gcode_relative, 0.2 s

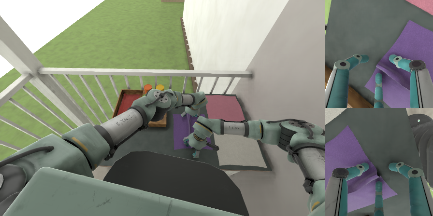R 380 -108 17, -2 -1 -100, -64 77 1, 54, tips 0 -35 146, 30 18 146, -30 18 146. L 620 -65 22, 34 6 -94, -30 -94 -17, 55, tips 0 36 147, 31 -17 146, -30 -18 146. Base. Head 12 52. Camera 97 14 706, 61 12 -79, 20 -98 0

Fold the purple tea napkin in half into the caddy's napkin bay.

T1 G91 G1 X0.0 Y0.4 Z-0.1 A0.0 B0.0 C0.0 S49.8
T1 M100 (thumb) 0.0 3.2 -0.5
T1 M100 (index) -3.3 -2.2 -0.6
T1 M100 (middle) 3.3 -1.7 -0.6
T2 G91 G1 X0.0 Y0.0 Z0.0 A0.0 B0.0 C0.0 S52.9
T2 M100 (thumb) 0.0 -3.6 -0.4
T2 M100 (index) -2.7 1.5 -0.5
T2 M100 (middle) 2.3 1.7 -0.4
